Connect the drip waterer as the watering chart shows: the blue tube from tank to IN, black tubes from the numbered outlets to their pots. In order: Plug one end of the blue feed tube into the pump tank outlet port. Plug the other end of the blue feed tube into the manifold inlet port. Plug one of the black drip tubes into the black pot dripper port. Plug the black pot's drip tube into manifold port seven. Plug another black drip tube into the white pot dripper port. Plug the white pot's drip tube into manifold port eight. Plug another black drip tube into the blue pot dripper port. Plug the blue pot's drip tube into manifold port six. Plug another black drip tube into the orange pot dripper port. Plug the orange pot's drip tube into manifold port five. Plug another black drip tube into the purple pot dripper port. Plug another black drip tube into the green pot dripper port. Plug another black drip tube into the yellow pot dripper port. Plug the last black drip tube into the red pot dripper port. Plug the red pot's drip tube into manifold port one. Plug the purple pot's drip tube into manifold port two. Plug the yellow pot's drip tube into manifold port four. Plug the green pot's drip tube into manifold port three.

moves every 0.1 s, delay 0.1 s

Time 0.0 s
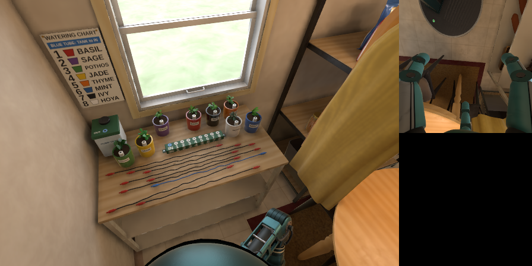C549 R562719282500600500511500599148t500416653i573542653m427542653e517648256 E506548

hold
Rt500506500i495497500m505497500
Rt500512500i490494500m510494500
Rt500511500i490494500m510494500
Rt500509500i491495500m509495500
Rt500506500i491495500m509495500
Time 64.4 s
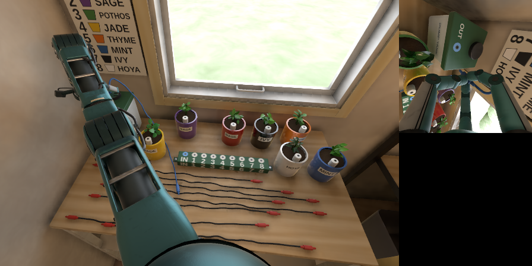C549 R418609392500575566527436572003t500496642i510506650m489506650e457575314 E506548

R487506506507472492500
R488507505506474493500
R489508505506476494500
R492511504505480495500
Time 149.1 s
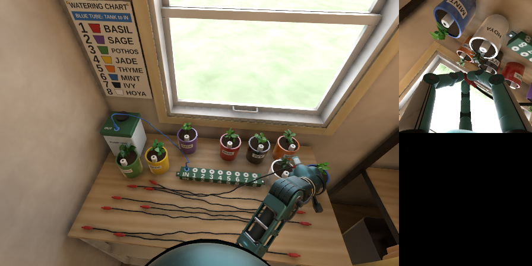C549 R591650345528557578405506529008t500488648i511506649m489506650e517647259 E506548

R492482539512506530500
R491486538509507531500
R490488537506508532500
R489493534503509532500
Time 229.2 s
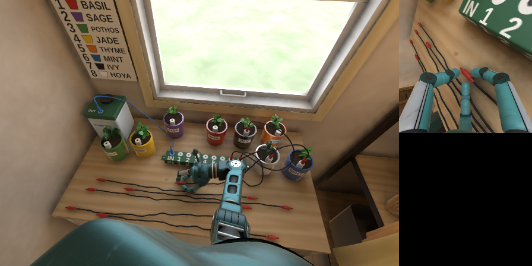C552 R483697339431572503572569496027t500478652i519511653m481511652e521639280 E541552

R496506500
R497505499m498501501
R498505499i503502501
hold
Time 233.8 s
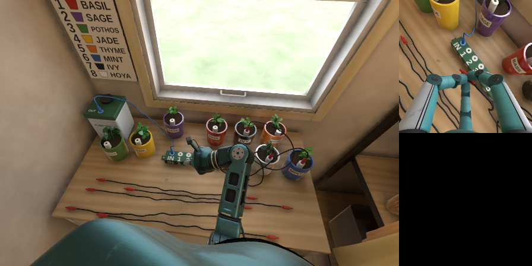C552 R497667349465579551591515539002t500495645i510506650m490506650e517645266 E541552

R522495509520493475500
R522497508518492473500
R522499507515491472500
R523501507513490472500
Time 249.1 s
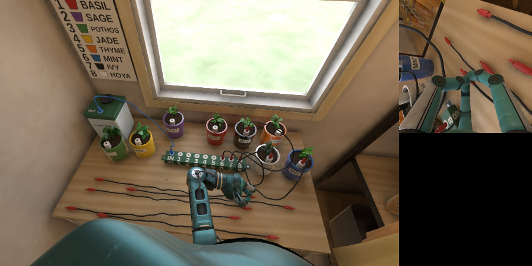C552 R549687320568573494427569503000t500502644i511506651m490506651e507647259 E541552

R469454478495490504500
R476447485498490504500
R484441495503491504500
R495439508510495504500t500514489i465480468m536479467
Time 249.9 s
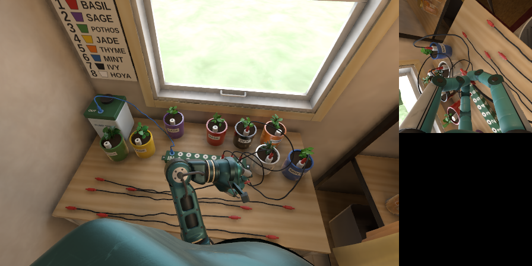C552 R537644319559579519420560501000t500502644i511506651m490506651e505647257 E541552

R532465542526509510500
R535471543525509512500t500512491i467481471
R537476544524510514500m534481470
R538482545522510517500
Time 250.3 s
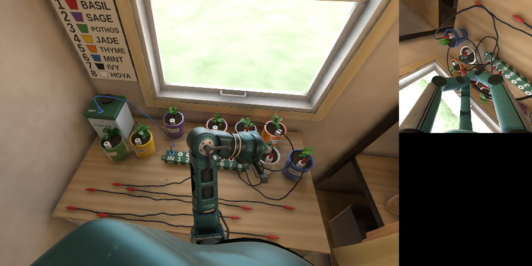C552 R550629337550576541414541530000t500502644i511506651m490506651e508642275 E541552

R538487546520509519500
R539494546519509521500i468481472
R538500545518509523500t500511491
R537505543516510525500m533481471
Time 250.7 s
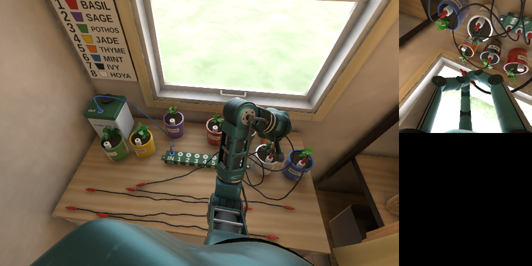C552 R566623356537573557413506550000t500502644i510506651m490506651e520632291 E541552

R534509540514511526500t500511492i468482473
R531514536513513526500
R528518532512514526500
R524522527511516527500
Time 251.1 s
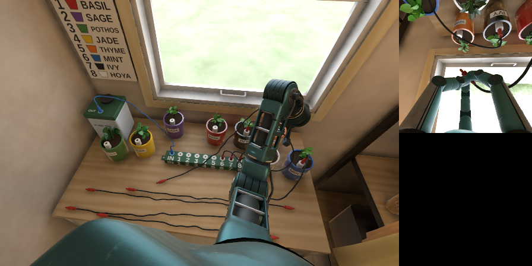C552 R580626374521571568428465560000t500502644i510506651m490506651e535621299 E541552

R521525522509517527500i469482473m532481472
R518530517507518527500i469482474
R515535512506519527500t500510492
R510539507504519525500
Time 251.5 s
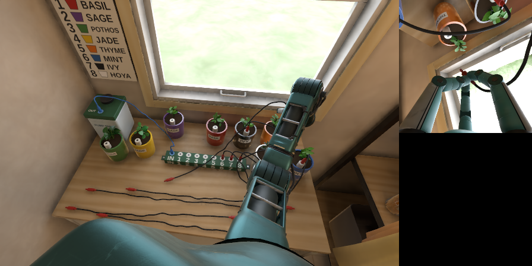C552 R589635384512567573463435566000t500502645i510506651m490506651e545612301 E541552

R505541503502517522500m532482473
R501539500500513517500
R500535498499509511500
R500527499500505505500i470482474
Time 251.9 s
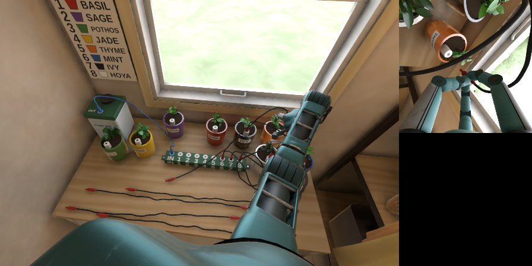C552 R592652386509568573501426568000t500502644i510506651m490506651e551608301 E541552

R499519500i469482474
R499510500
hold
R500500500499499500500
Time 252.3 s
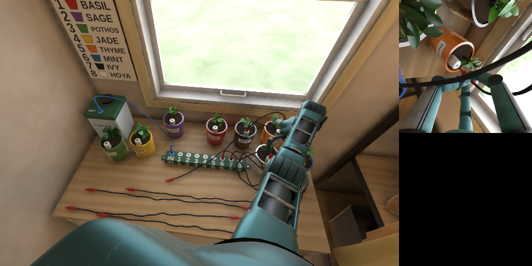C552 R592660386509568573507427567000t500502644i510506651m490506651e551608301 E541552

R500500500
hold
hold
R499503498503500499500
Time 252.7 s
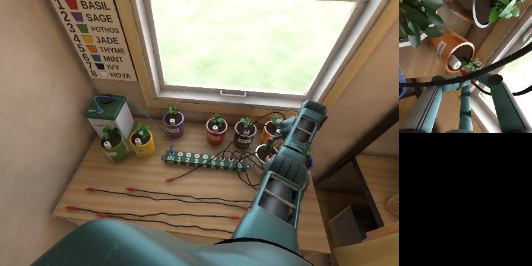C552 R592660386509568572507427568000t500502644i510506651m490506651e551607301 E541552

R499506496506500499500
R499508496505500499500
R500507499
R500508500
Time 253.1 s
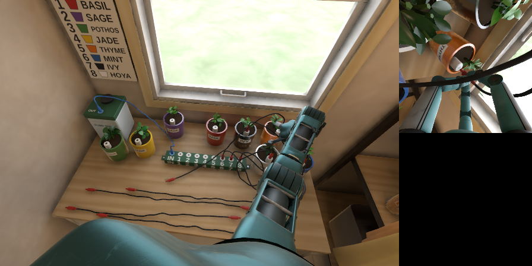C552 R592662385509564576506423564000t500502644i510506651m490506651e550613298 E541552

R500508500
R500506500t500510493
hold
hold
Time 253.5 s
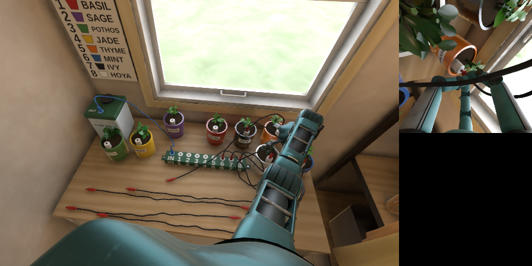C552 R592664385510563577505423563000t500502644i510506651m490506651e550613298 E541552

R500508500
R500512500
R500513499
R500515499
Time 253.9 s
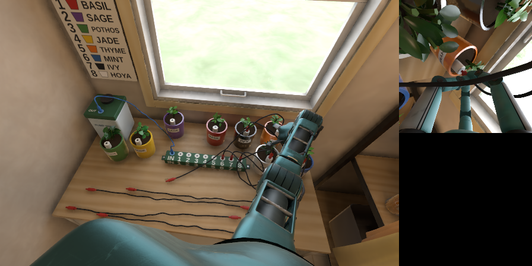C552 R592664386510563577505422563000t500502644i511506651m490506651e550613298 E541552

hold
R500513499
hold
hold
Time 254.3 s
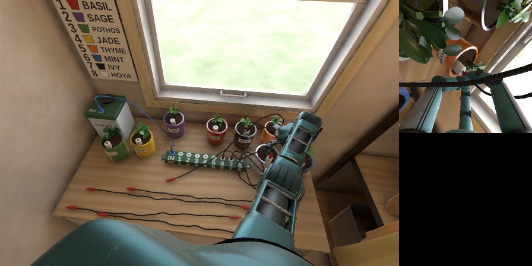C552 R593665386510562578505422562001t500502644i511506651m490506651e551613299 E541552

R500514499497500501500
R500515499
hold
Ri469482475
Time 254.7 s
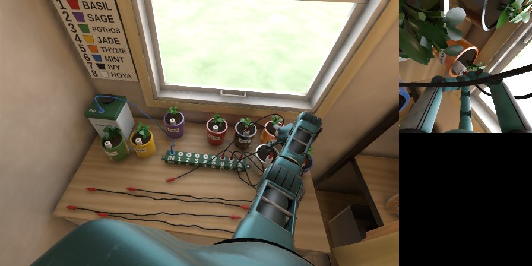C552 R593666386510562578505422562001t500502644i511506651m490506651e551613299 E541552

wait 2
R500509500495500501500
R501505501493500501500
R501504502492500502500
R500505502494501501500m531482474
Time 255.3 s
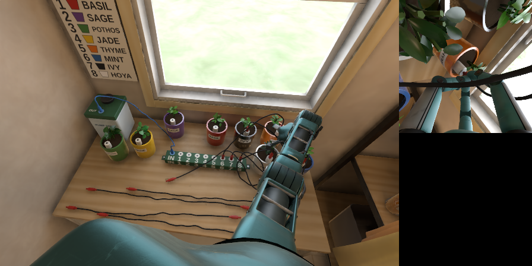C552 R593665386509565576505424565000t500502645i511506651m490506651e551611300 E541552

R500508501i470483475
R500512501498500500500
R501515501i470483476m531482475
R500517501497500501500
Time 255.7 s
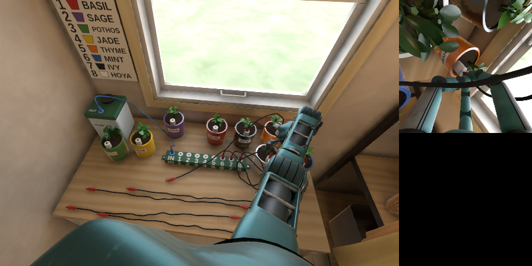C552 R593665386509567573505426567000t500502645i511506651m490506651e552607302 E541552

R500517501
R500516501
Rt500509494
Ri470482475m531482474
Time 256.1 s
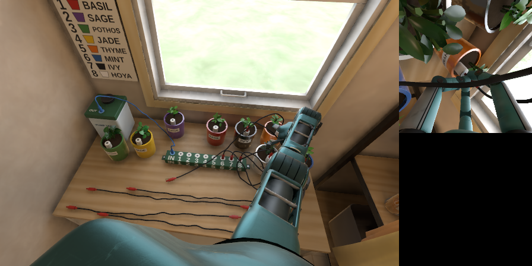C552 R593667387509568573505426568001t500502644i511506651m490506651e553606303 E541552

hold
R500509501
R500505501
R500502501
R500498501i470483476m531482475
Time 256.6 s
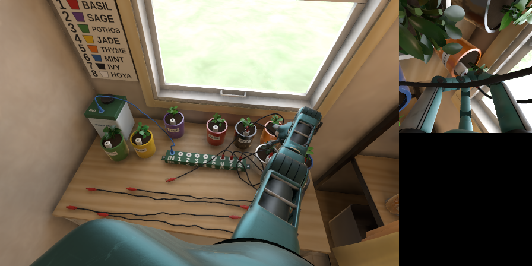C552 R593666386509568572505427568000t500502645i511506651m490506651e552606303 E541552

R500498501
Rm530482475
Rt500509494i471483477m530483476
Rt500508494i472484478m529483477
